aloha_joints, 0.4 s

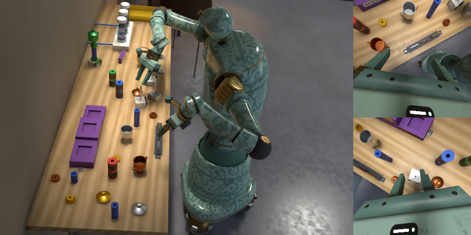R joints 111 33 -91 126 -133 86 35, 475 -33 156, 40 31 -86, 61 -80 -1, 40. L joints 127 108 -93 140 134 -94 -162, 355 348 184, 36 -34 -87, -69 -72 0, 110. Torso joints 223. Base. Camera 497 1582 1259, -10 -77 -63, -99 6 9
[2.210, 1.892, -1.618, 2.449, 2.338, -1.641, -2.821, 1.00, 1.937, 0.574, -1.583, 2.197, -2.330, 1.501, 0.611, 0.36, 0.223, 0.000, 0.000, 0.000]

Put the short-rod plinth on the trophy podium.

[2.210, 1.891, -1.618, 2.449, 2.337, -1.641, -2.819, 1.00, 1.915, 0.575, -1.601, 2.200, -2.358, 1.489, 0.620, 0.36, 0.223, 0.000, 0.000, 0.000]
